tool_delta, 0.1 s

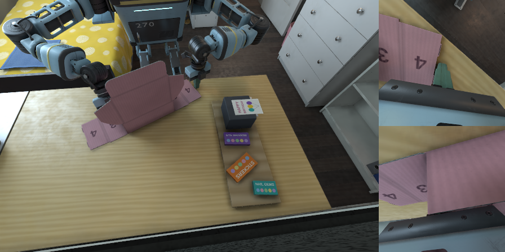R -280 630 404, 30 83 -47, 85 -1 53, 3. L 49 641 625, 0 100 0, 84 0 54, 0. Base. Camera 653, 2 86 52, 100 -2 0

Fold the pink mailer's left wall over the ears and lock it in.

R503498508500499500498 L498498505500500500501 B500500500
